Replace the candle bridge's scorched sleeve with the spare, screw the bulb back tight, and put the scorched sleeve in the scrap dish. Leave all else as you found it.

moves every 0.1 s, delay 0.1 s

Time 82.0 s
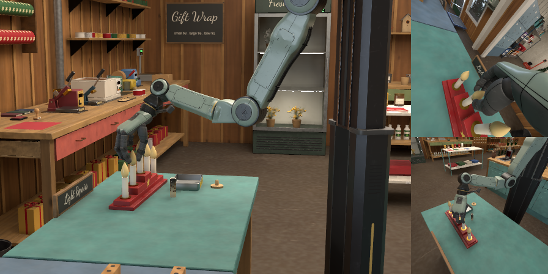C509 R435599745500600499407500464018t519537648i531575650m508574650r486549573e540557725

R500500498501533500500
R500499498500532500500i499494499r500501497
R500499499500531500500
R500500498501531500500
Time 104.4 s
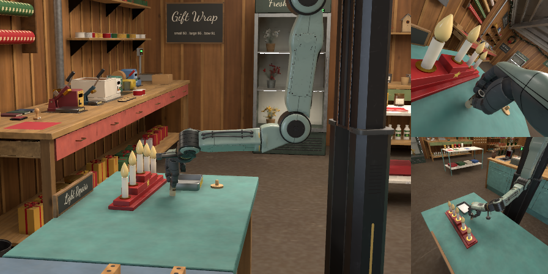C509 R470619757492594534474465590014t520539648i531571650m508572650r487549573e572566708

R507475519505490492500r500501497
R510482528505488491500r500501497
R513491534506487490500t501510497i499496498r500501497
R514496536506487490500m500495498
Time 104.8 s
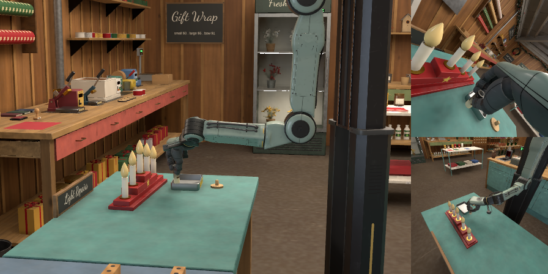C509 R474612767498592540457464583013t520539648i531571650m508572649r486550570e578566708

R514500536505487490500r500501498
R513502537505487489500r500502499
R514504536506488489500
R513507535505488490500
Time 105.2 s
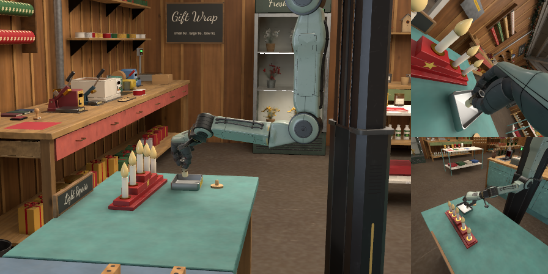C509 R480611784505588547436467569013t520539648i531571649m508572649r486552568e580566707

R512509532504489490500
R510508526504491492500
R507508518503494494500
R504504509501497497500
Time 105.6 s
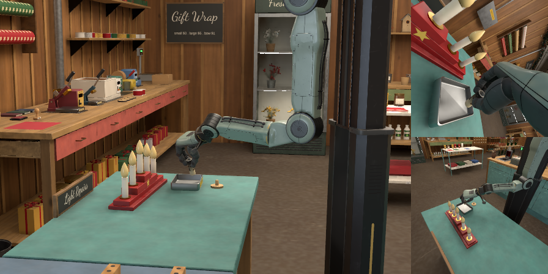C509 R485615797509584553422473556013t520539648i531571649m508572649r486552568e579566707

R501501502
Rt499510497
hold
hold
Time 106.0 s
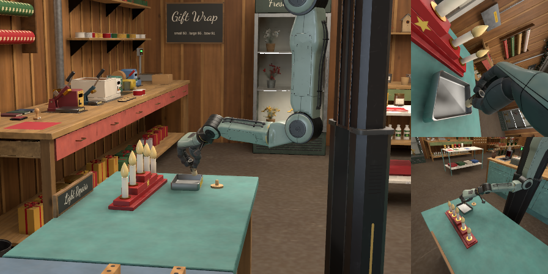C509 R485615798509584553421474555013t520539648i531571649m508572649r486552568e578566707

R500508499t500508498i499497499m500496499
R500516499t500507499
R500517499t500506499m500497499
R500515498i500498500r500499500
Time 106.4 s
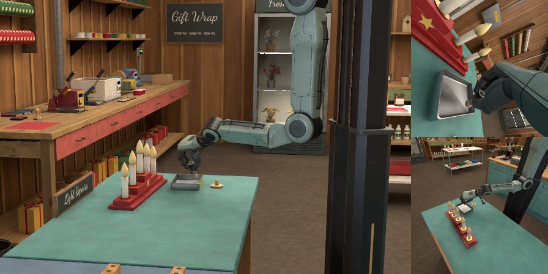C509 R486621798510584553421474555014t519539649i530571649m508572650r486552568e578566707

R497511494t500506498r500499501
R493508490
R492510487r500499502
R492513487t500505499
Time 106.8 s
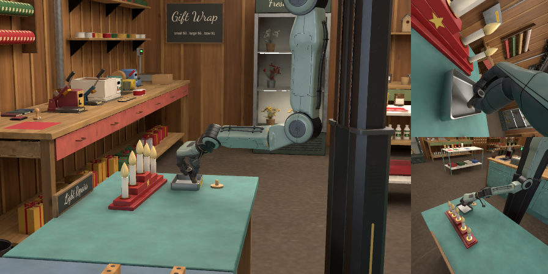C509 R484625795509584553421474555014t519539648i531571650m508572650r486551568e578566708

R493514490
R495513493
R498509496m501498500r500500501
hold
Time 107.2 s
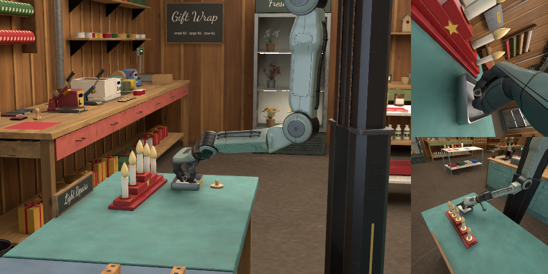C509 R481630791510584554421474555015t519538649i531571650m508572649r487550570e576566708

hold
R500500500
Rt501505499i499498499m500498499
Rt500502500i500499500m500499500
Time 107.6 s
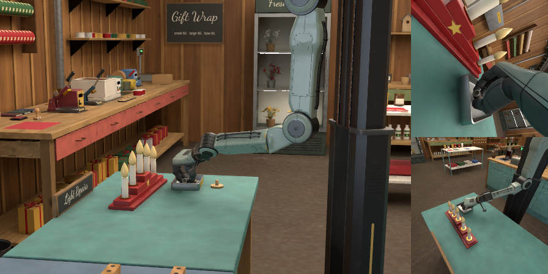C509 R481630791509584553421474555016t518537649i531572650m509572650r487550571e576566708

R500499500t500499500i500501500m500501500
R500495500
R500489500t500499500i500501500m500501500
R500480500i500501500m500501500
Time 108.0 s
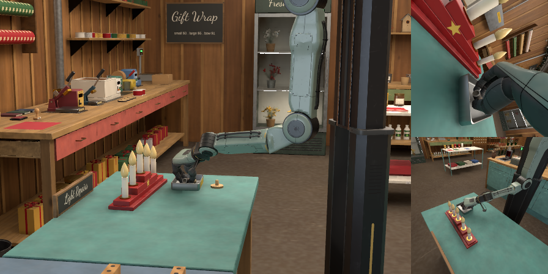C509 R481628791509584553421474555018t518536649i531573650m509573650r487550571e577566708

R502472500498499501500t500497500i500503500m500503500
R506468498494498506500t501494500i500507500m500507500r500499503
R509467496490498511500t501492500i500510500m500510500r500498506
R512466494488498512500t501491500i500511500m500511500r500499506
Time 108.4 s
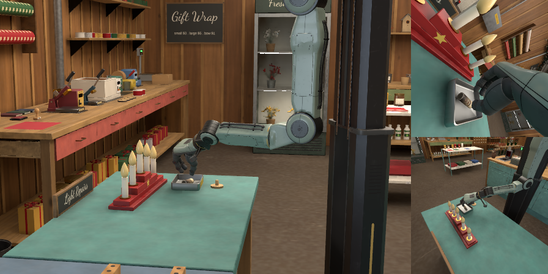C509 R483615789500589546422472556031t519530649i531580650m509580650r487549574e582566705

R512466494488497512500t501490500i500511500m499511500r500499505
R511467494489497513500t500490500i500511500m499510500r500500503
R511469494489497513500t500489500i500511500m500510500r500500502
R509474495490498511500m500508500
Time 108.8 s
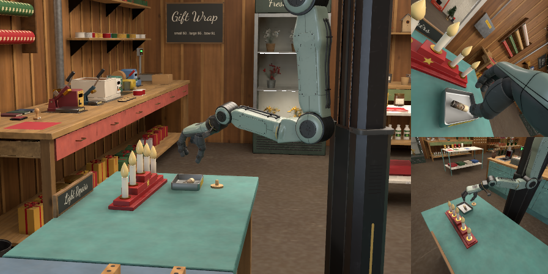C509 R487600786481594529425467557057t519518649i531594650m508594650r487549579e588565698

R506480496492498508500
R503489498496499504500
R501497499
R500500500499500500500
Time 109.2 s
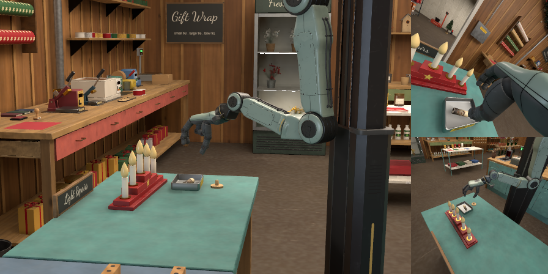C509 R489595784473594522427466558066t519514649i531598650m508599650r487549579e588565696

hold
hold
hold
hold
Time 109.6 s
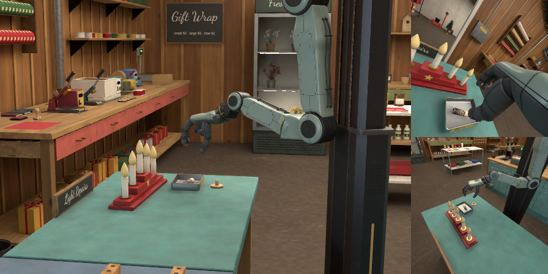C509 R489595784473594521426466559066t519514649i531598650m508599650r487549579e588565697

hold
hold
hold
hold
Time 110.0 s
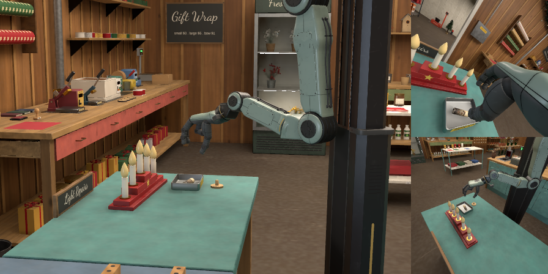C509 R489595784473594521426466559066t519514649i531598650m508599650r487549579e588565697

hold
hold
hold
hold
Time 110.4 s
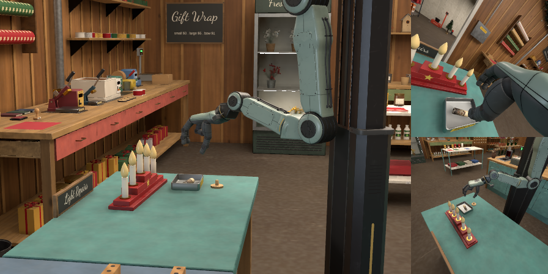C509 R489595784473594521426466559066t519514649i531598650m508599650r487549579e588565697

done
